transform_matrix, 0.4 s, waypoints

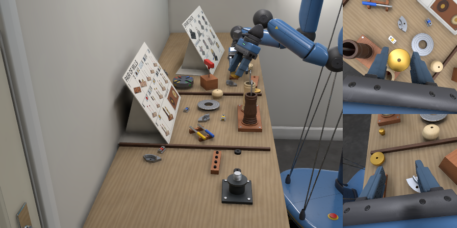R 405 -265 897, 27 77 -57, 94 -34 0, 60. L 538 7 1010, 50 7 -87, 14 -99 0, 45. Base. Camera 1161 1468 1614, -21 -87 -45, -97 25 -4
right matrix: 0.196 0.941 0.275 0.405 0.539 -0.338 0.772 -0.265 0.819 -0.003 -0.574 0.897; gripper: 0.060
left matrix: 0.856 0.139 0.497 0.538 0.123 -0.990 0.066 0.007 0.502 0.005 -0.865 1.010; gripper: 0.045
base: 0.000 0.000 0.000

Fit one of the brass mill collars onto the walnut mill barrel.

right matrix: 0.196 0.941 0.275 0.405 0.540 -0.338 0.771 -0.264 0.818 -0.003 -0.575 0.897
left matrix: 0.861 0.107 0.498 0.508 0.092 -0.994 0.053 0.104 0.501 0.000 -0.866 1.048; gripper: 0.035
